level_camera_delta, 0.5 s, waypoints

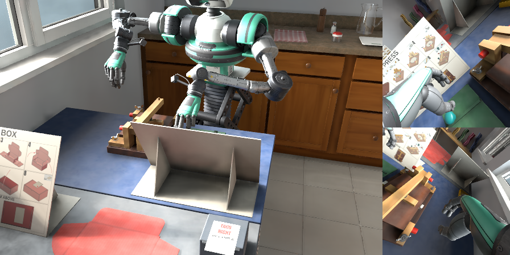R -316 575 1522, 0 100 0, -32 0 -95, 30, tips 15 24 125, 24 70 126, 6 69 125, -10 40 66, -21 39 60. L -24 663 1242, 0 100 -1, 43 1 90, 46, tips 15 -16 124, 24 -77 125, 6 -77 125, -10 -40 66, -22 -39 60. Base. Camera 1542, 0 46 89, 100 0 0

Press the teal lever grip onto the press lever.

R500499500500500500501t500500500i500500500m500499500r500500499l500500500 L578551504501510500499t500500500i500500500m500501500r500500500l500500500 B500500500
